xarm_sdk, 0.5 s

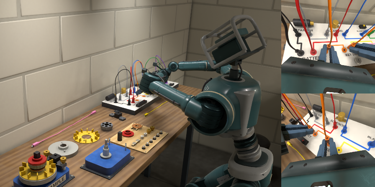R 582 -251 899, 54 56 -63, 72 -70 -1, 11. L 582 -158 899, 74 -19 -64, -26 -97 -1, 11. Base. Camera -251 1368 1523, 45 -83 -34, -87 -49 6
right.set_servo_cartesian([582.2, -250.6, 899.0, -179.3, -50.6, 45.3])
right.set_gripper_position(82)
left.set_servo_cartesian([581.9, -157.9, 899.5, -179.2, -50.0, -15.6])
left.set_gripper_position(83)
base.move(0.0, 0.0, 0.0)

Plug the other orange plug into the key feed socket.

right.set_servo_cartesian([584.4, -250.9, 895.7, -179.2, -50.5, 44.7])
right.set_gripper_position(0)
left.set_servo_cartesian([584.1, -158.4, 896.5, -179.3, -50.1, -15.6])
left.set_gripper_position(0)
base.move(0.0, 0.2, 0.0)
